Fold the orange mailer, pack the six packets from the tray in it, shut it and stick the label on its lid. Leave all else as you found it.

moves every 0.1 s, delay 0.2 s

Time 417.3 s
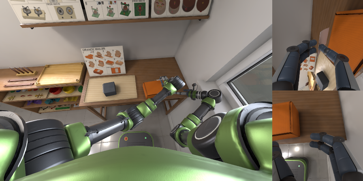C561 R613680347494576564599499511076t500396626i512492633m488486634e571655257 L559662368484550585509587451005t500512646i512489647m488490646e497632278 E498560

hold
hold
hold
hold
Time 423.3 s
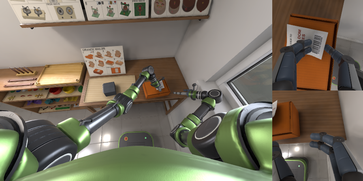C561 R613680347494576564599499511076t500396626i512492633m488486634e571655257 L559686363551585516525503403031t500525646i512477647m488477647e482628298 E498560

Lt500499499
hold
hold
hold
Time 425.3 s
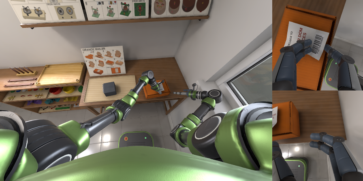C560 R613680348494576564599499511076t500396626i512492633m488486634e571655257 L559689358549585521534503406030t500525646i512477647m488478646e479636291 E498560

L497494504500497499500
L496498504500496500500
L497501503
L498505502
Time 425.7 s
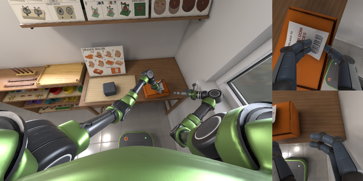C561 R613680347494576564599499511076t500396626i512492633m488486634e571655257 L558688359548585521536503407030t500524645i512477647m488476647e478636290 E498560

L499506501
Lm500501499
L499503499
hold
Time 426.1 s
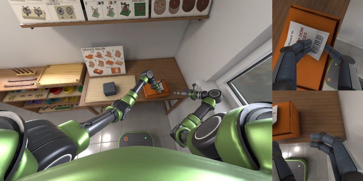C560 R613680347494576564599499511076t500396626i512492633m488486634e571655257 L558689360548585522538503408030t500524645i512477647m488477647e478636291 E498560

L499502498500499500500
hold
Lt500499500m500500501
L498502498
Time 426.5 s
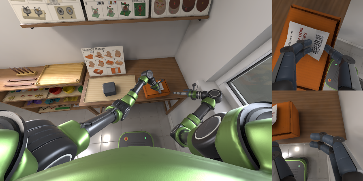C560 R613680348494576564599499511076t500396626i512492633m488486634e571655257 L558689360548585523538503408031t500525645i512477647m488477646e478636291 E498560

Lt500512500m500501500
Lt500527501m500500499
Lt500529501m500499500
Lt500529499
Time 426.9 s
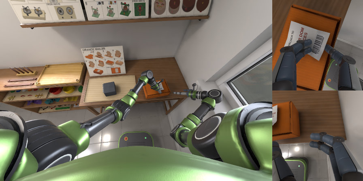C560 R613680347494576564599499511076t500396626i512492633m488486634e571655257 L558689360548585523539504408034t500529646i512477647m488479646e478636290 E498560

Lt500514498m500498501
Lt500503499
Lt500496500
hold
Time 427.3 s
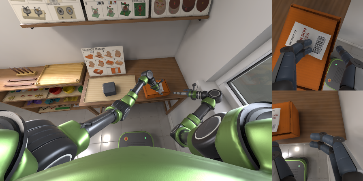C560 R613680347494576564599499511076t500396626i512492633m488486634e571655257 L558689360548585523539504408065t500560645i512477647m488479645e478636290 E498560

Lt500497500
hold
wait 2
L500496494
L501492490
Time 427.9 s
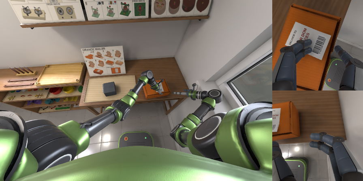C560 R613680347494576564599499511076t500396626i512492633m488486634e571655257 L558689360548585523539503408060t500554645i512477647m488479645e478636290 E498560

L502494485
L503500483
L502505486t500501500
L500506492
